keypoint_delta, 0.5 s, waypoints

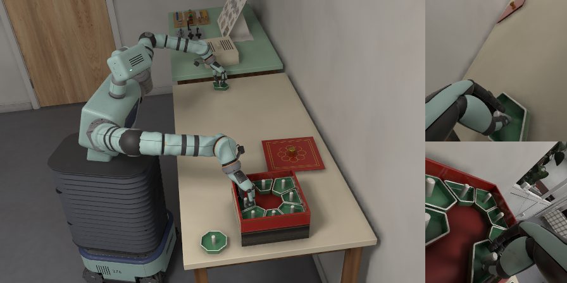R 38 1016 1101, 0 100 4, 59 3 -81, 19, tips 13 23 105, 18 55 106, 3 55 106. L -42 1091 2111, 0 100 0, -89 0 46, 5, tips 13 -29 104, 18 -46 105, 3 -48 105. Base. Camera 1924, -4 57 82, 100 7 0

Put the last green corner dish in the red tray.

R496464508500501505505501497t500499500i500500500m500501500 L501467483505499498496499503t500495499i500504499m500502499 B500500500
